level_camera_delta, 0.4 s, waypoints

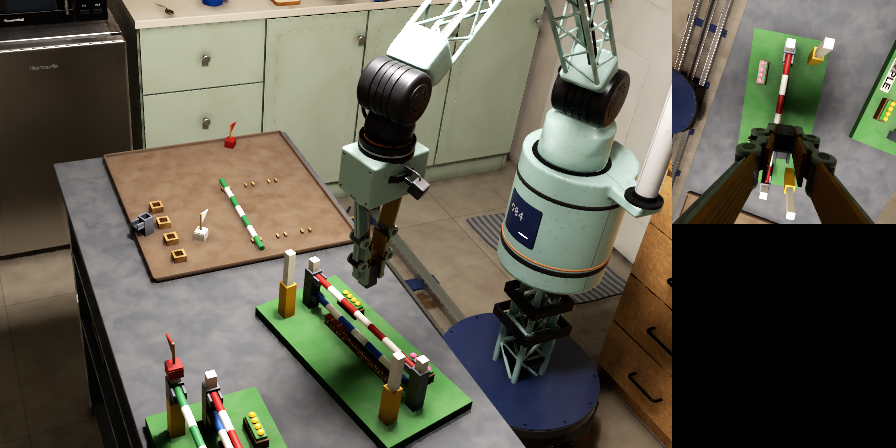R 133 878 1126, 0 100 2, -78 1 -63, 23. Base. Camera 1122, 5 58 82, 100 -9 0

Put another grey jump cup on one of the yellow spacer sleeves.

R550503359498505500491 B500500500
